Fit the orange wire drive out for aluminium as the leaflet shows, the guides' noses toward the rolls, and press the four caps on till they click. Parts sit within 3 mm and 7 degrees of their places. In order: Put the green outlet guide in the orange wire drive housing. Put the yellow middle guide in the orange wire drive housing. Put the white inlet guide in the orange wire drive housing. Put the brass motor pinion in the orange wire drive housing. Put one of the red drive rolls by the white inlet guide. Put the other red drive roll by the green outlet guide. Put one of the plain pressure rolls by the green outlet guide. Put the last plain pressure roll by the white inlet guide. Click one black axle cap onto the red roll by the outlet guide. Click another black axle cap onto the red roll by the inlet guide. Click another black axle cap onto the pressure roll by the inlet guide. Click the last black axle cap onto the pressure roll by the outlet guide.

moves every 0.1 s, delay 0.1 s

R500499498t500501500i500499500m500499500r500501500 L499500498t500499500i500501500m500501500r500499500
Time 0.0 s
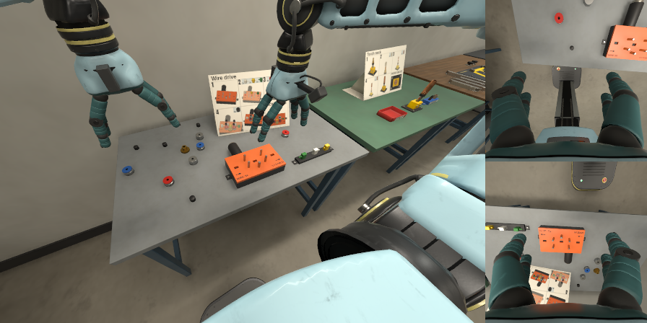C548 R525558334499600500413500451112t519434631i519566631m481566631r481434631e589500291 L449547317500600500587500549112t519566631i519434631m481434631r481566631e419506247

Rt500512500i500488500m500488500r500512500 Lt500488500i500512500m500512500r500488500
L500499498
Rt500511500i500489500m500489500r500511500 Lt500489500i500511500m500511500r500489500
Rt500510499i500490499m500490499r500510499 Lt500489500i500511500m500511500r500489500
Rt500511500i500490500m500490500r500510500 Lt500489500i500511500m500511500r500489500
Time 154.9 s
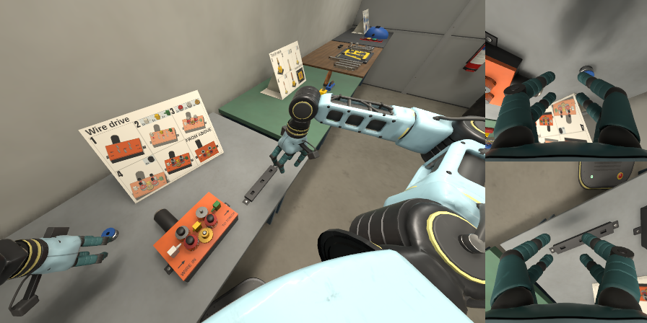C548 R539602340500600500412500452044t518470631i519530631m481530631r481471631e606548303 L407611275501594534400500501032t518524631i519476631m481476631r481524631e383547184

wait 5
L501499499
hold
hold
B499498504
L501500499 B494492515
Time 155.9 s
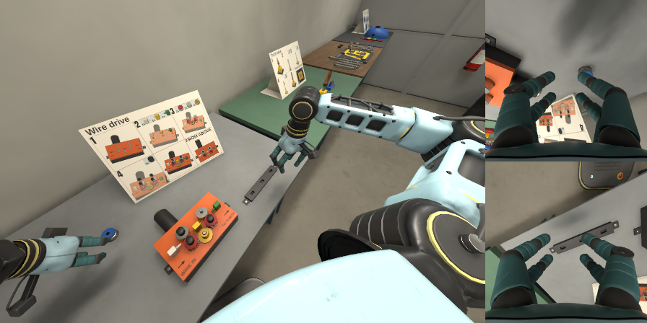C548 R539602340500600500412500452044t518470631i519530631m481530631r481471631e606548302 L406611275501594534400500502032t518524631i519476631m481476631r481524631e383547184

B488483531
B483474547
B479468560
L504498500 B476463568
B475461571
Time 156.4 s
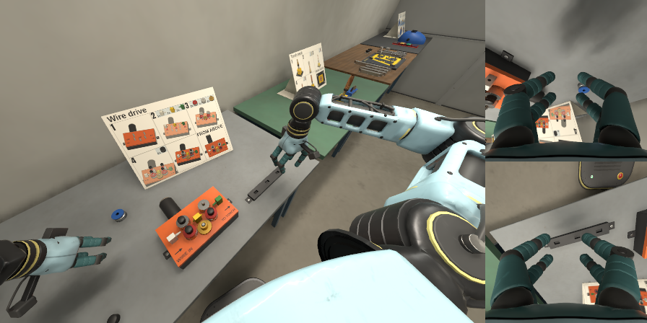C548 R540601340500600501412500452044t518470631i519530631m481530631r481471631e607548300 L406611275501594534400500502032t518524631i519476631m481476631r481524631e380548187

B476461571
B477464565
B480470556
B485478542
B491486526
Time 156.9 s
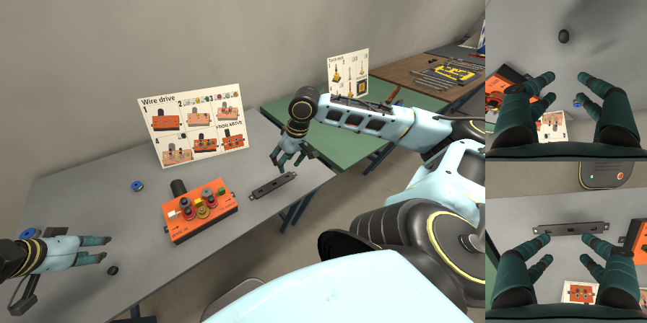C548 R539602340500600500412500452044t518470631i519530631m481530631r481471631e605548301 L406611275500594534400500502032t518524631i519476631m481476631r481524631e379547187

hold
hold
hold
hold
hold
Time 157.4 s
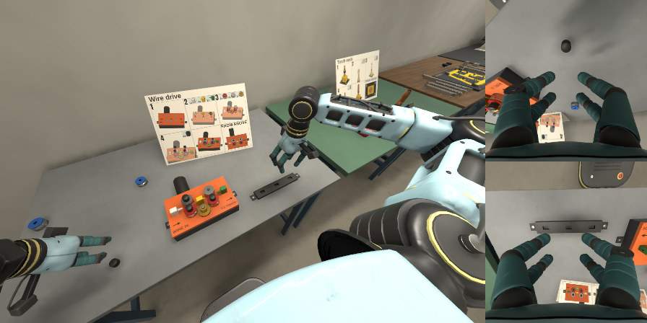C548 R539602340500600500412500452044t518470631i519530631m481530631r481471631e607548302 L406611275501594534400500502032t518524631i519476631m481476631r481524631e383547184

hold
hold
hold
hold
hold
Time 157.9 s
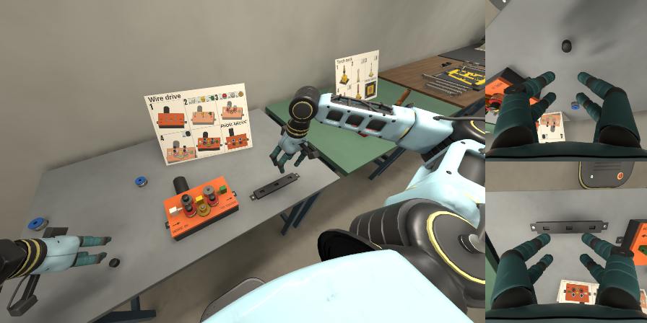C548 R539602340500600500412500452044t518470631i519530631m481530631r481471631e606548302 L406611275501594534400500502032t518524631i519476631m481476631r481524631e382547184

hold
L501512498
L500525498
L500535498
L500536498
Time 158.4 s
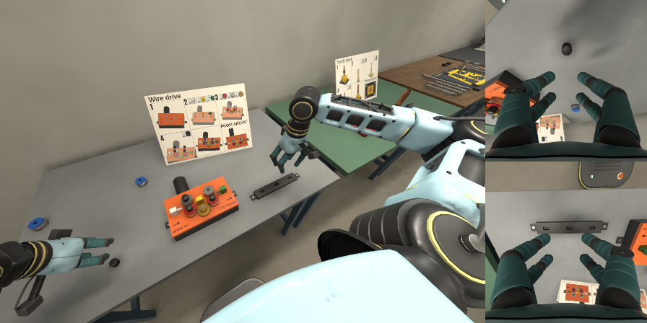C548 R539602340500600500412500452044t518470631i519530631m481530631r481471631e606548302 L406616275501594534400500502032t518524631i519476631m481476631r481524631e382548185

L500531498
L501523498
L501514498
hold
hold
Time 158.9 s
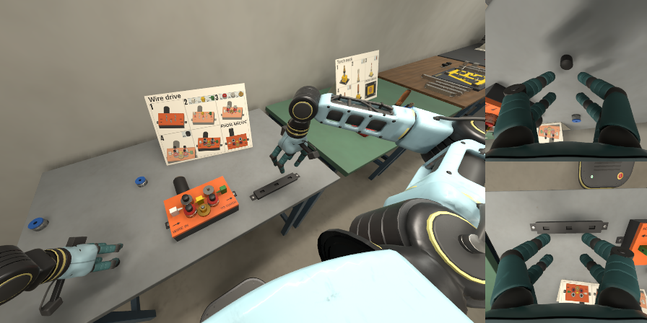C548 R539602340500600500412500452044t518470631i519530631m481530631r481471631e606548302 L406626274501594534400500502032t518524631i519476631m481476631r481524631e382550187

hold
L500500499
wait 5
L500507499
L500514500
L500519499
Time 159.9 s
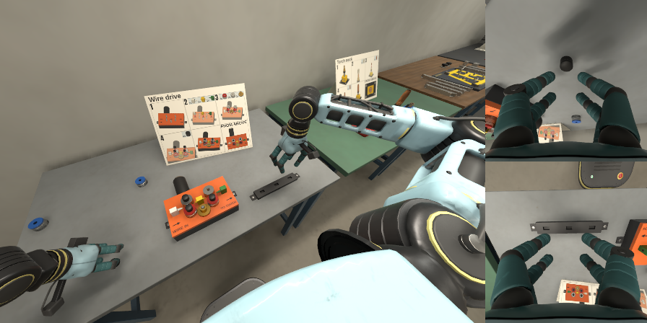C548 R539602340500600500412500452044t518470631i519530631m481530631r481471631e606548302 L406627275501594534400500502032t518524631i519476631m481476631r481524631e382550187

L500518499t500495500i500505500m500505500r500495500
L500513499
L500509499t500495500i500505500m500505500
Lt500495500i500505500m500505500r500495500
Lt500495500i500505500m500505500r500495500
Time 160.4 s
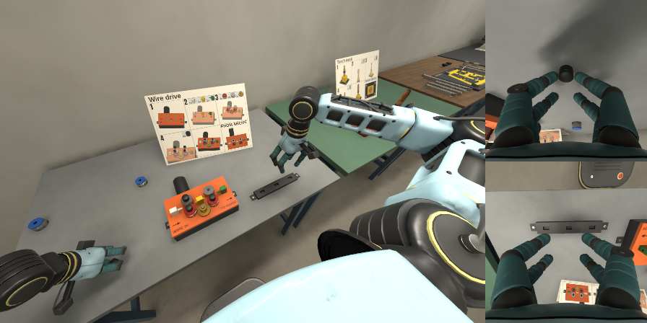C548 R539602340500600500412500452044t518470631i519530631m481530631r481471631e606548302 L406633275501594534400500502022t518519631i519481631m481481631r481520631e381551190

hold
Lt500492497i500513495m500512496r500489496
Lt500484493i500525488m500522489r500479490
Lt500483492i500526487m500522488r500479489
Lt501487494i500521490m500511494r500489494
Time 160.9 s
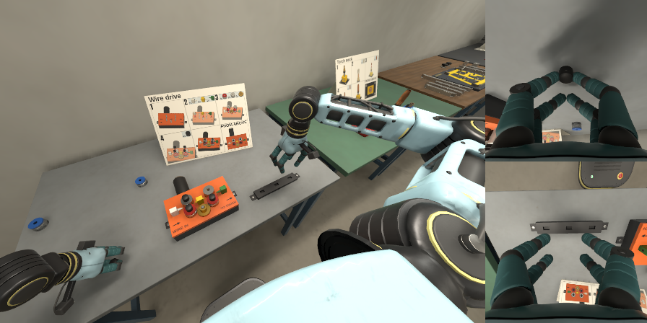C548 R539602340500600500412500452044t518470631i519530631m481530631r481471631e606548302 L406634275501594534400500502016t518516631i519484631m481495627r481506627e381551190

Lt501489495i500519492m500506497r500494497
Lt500490496i500517493m500504498r500496498
Li500518492m500505498r500495498
Lt500488496i500519492m500507497r500493497
Lt500488495i500520491m500508496r500492496
